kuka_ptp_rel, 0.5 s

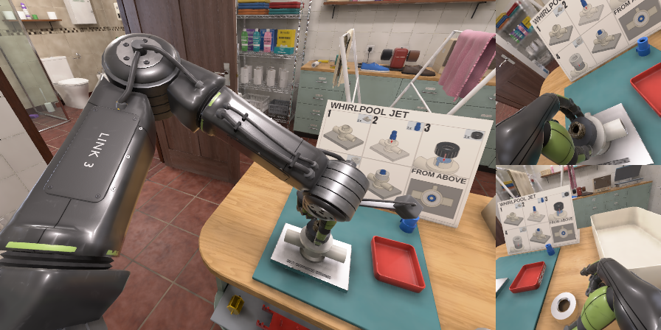R joints -12 54 26 125 -99 61 -137, 412 -292 85, 15 73 -67, 98 -18 1, 71, tips 15 -12 123, 15 104 124, 6 43 75, -10 40 66, -22 39 60. L joints 124 23 -118 120 76 -76 115, 445 76 106, 0 -1 -100, -95 -31 0, 42, tips 14 -18 124, 24 -75 125, 7 -75 125, -10 -40 59, -21 -40 53. Torso joints 352. Base. Camera 97 45 489, 71 43 -56, 52 -85 0

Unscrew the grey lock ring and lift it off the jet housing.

R: PTP_REL {A1 0.12, A2 0.12, A3 -0.11, A4 0.22, A5 -0.18, A6 0.02, A7 0.36}
R: GRIP(70.8)
L: PTP_REL {A1 -3.96, A2 -14.43, A3 0.73, A4 -22.92, A5 26.67, A6 -22.33, A7 37.56}
L: GRIP(27.8)
L: SET_thumb({thumb_x 1.0, thumb_y 0.1, thumb_z -0.8})
L: SET_ring({ring_x -0.9, ring_y -0.7, ring_z -0.4})
L: SET_little({little_x -0.4, little_y -1.0, little_z -0.7})
